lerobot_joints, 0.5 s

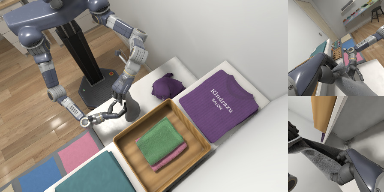R joints 20 47 -41 51 119 -68 10, 587 6 286, -42 90 12, 89 43 -13, 33, tips 15 23 124, 21 71 126, 4 71 125, -13 72 122, -27 74 109. L joints 12 93 -46 49 91 -88 -37, 603 9 453, 5 -16 -99, -26 95 -17, 2, tips 18 -40 123, 22 -58 125, 4 -56 125, -13 -53 120, -28 -53 109. Torso joints 600. Base. Camera 960 -88 1286, -30 21 -93, 58 81 0
{"right_j1.pos": 19.8, "right_j2.pos": 47.0, "right_j3.pos": -40.5, "right_j4.pos": 51.3, "right_j5.pos": 119.1, "right_j6.pos": -67.5, "right_j7.pos": 10.0, "right_grip.pos": 35, "right_thumb_x.pos": 14.9, "right_thumb_y.pos": 22.7, "right_thumb_z.pos": 124.1, "right_index_x.pos": 21.0, "right_index_y.pos": 70.7, "right_index_z.pos": 125.6, "right_middle_x.pos": 4.1, "right_middle_y.pos": 71.3, "right_middle_z.pos": 124.9, "right_ring_x.pos": -12.7, "right_ring_y.pos": 71.9, "right_ring_z.pos": 122.0, "right_little_x.pos": -27.5, "right_little_y.pos": 73.8, "right_little_z.pos": 109.4, "left_j1.pos": 12.1, "left_j2.pos": 93.0, "left_j3.pos": -45.6, "left_j4.pos": 49.4, "left_j5.pos": 91.2, "left_j6.pos": -88.0, "left_j7.pos": -36.6, "left_grip.pos": 2, "left_thumb_x.pos": 18.4, "left_thumb_y.pos": -40.0, "left_thumb_z.pos": 123.4, "left_index_x.pos": 21.6, "left_index_y.pos": -57.8, "left_index_z.pos": 125.2, "left_middle_x.pos": 4.2, "left_middle_y.pos": -56.0, "left_middle_z.pos": 124.9, "left_ring_x.pos": -12.6, "left_ring_y.pos": -53.3, "left_ring_z.pos": 120.3, "left_little_x.pos": -27.8, "left_little_y.pos": -53.3, "left_little_z.pos": 109.1, "t1.pos": 599.7, "forward.pos": 0.0, "left.pos": 0.0, "turn_left.pos": 0.0}

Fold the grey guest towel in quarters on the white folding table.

{"right_j1.pos": 19.8, "right_j2.pos": 47.0, "right_j3.pos": -40.5, "right_j4.pos": 51.3, "right_j5.pos": 119.1, "right_j6.pos": -67.5, "right_j7.pos": 10.0, "right_grip.pos": 35, "right_thumb_x.pos": 15.1, "right_thumb_y.pos": 22.9, "right_thumb_z.pos": 124.2, "right_index_x.pos": 20.9, "right_index_y.pos": 70.8, "right_index_z.pos": 125.5, "right_middle_x.pos": 4.1, "right_middle_y.pos": 71.4, "right_middle_z.pos": 124.9, "right_ring_x.pos": -12.7, "right_ring_y.pos": 72.0, "right_ring_z.pos": 122.0, "right_little_x.pos": -27.5, "right_little_y.pos": 73.1, "right_little_z.pos": 109.4, "left_j1.pos": 12.1, "left_j2.pos": 93.0, "left_j3.pos": -45.6, "left_j4.pos": 49.4, "left_j5.pos": 91.2, "left_j6.pos": -88.0, "left_j7.pos": -36.7, "left_grip.pos": 0, "left_thumb_x.pos": 17.4, "left_thumb_y.pos": -57.5, "left_thumb_z.pos": 116.1, "left_index_x.pos": 20.6, "left_index_y.pos": -47.1, "left_index_z.pos": 120.9, "left_middle_x.pos": 4.3, "left_middle_y.pos": -51.2, "left_middle_z.pos": 122.6, "left_ring_x.pos": -12.6, "left_ring_y.pos": -53.7, "left_ring_z.pos": 120.6, "left_little_x.pos": -27.8, "left_little_y.pos": -53.7, "left_little_z.pos": 109.1, "t1.pos": 599.7, "forward.pos": 0.2, "left.pos": 0.0, "turn_left.pos": 0.0}
